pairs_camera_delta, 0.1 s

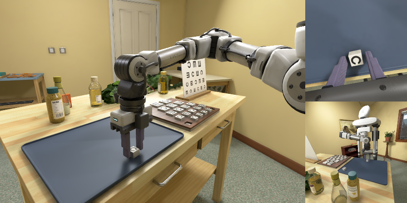R -54 133 467, -1 96 29, 64 -21 74, 39. Base. Camera 288, 1 -96 -29

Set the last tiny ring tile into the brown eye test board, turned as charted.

rotation rx=+0.0 ry=+0.0 rz=+0.1 grip=-39
